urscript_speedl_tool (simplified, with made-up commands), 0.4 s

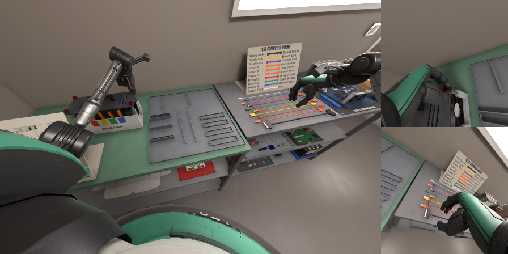R 433 335 418, 1 100 -1, 2 1 100, 28, tips 15 25 124, 24 68 125, 7 68 125, -10 40 66, -21 39 60. L -311 389 587, -2 100 -1, 61 1 -79, 9, tips 16 -34 125, 24 -57 125, 6 -60 126, -10 -40 63, -21 -39 57. Base. Head 17 49. Camera 571, -1 77 64, 100 1 0

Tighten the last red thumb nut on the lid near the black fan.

right: speedl(in_tool([0.000, 0.000, 0.000, 0.00, 0.00, 0.00]), a=5)
right: rq_move(182)
right: set_thumb([0.000, 0.000, 0.000])
right: set_index([0.000, 0.000, 0.000])
right: set_middle([0.000, 0.000, 0.000])
right: set_ring([0.000, 0.000, 0.000])
right: set_little([0.000, 0.000, 0.000])
left: speedl(in_tool([0.003, 0.001, 0.000, 0.01, -0.02, 2.19]), a=5)
left: rq_move(255)
left: set_thumb([-0.005, 0.002, 0.001])
left: set_index([0.000, 0.000, 0.000])
left: set_middle([0.000, 0.000, 0.000])
left: set_ring([0.000, 0.000, -0.011])
left: set_little([0.000, -0.001, -0.007])
set_base([0.000, 0.000, 0.000])
set_head([0.00, 0.00])
